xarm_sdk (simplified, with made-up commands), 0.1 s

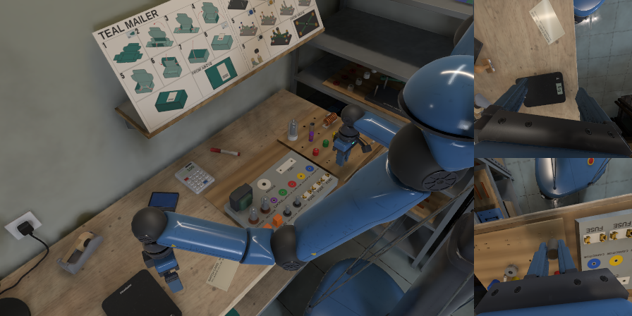R 330 -239 906, 0 -1 -100, 17 99 -1, 22. L 501 495 1046, 0 0 -100, -86 50 0, 94. Base. Camera 85 670 1880, 44 -52 -73, -80 -59 -7
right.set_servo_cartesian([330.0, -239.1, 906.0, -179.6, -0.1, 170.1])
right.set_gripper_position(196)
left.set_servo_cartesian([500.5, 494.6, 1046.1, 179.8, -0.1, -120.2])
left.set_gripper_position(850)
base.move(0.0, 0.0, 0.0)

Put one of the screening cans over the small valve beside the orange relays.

right.set_servo_cartesian([341.1, -183.9, 928.7, -179.9, -0.2, 170.1])
right.set_gripper_position(0)
left.set_servo_cartesian([500.6, 494.9, 1045.9, 179.8, -0.1, -120.2])
